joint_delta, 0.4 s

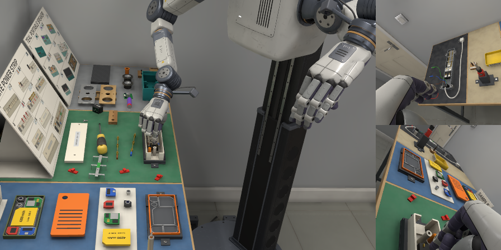R joints 5 56 -65 115 -26 -28 69, 355 -147 50, 22 15 -96, 80 54 27, 0, tips 21 44 81, 17 48 124, 6 44 75, -10 40 66, -22 39 60. L joints -9 75 41 120 78 -89 19, 428 455 466, 0 0 -100, -100 0 0, 96, tips 15 12 123, 21 -106 124, 4 -106 125, -13 -107 122, -28 -104 102. Torso joints 879. Base. Camera 1131 881 846, -58 -65 -49, -78 62 10

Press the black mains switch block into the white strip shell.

R468477527472450512528500t500500500i500500500m500500500r500500500l500500500 L500503497499500502501500 B500500500
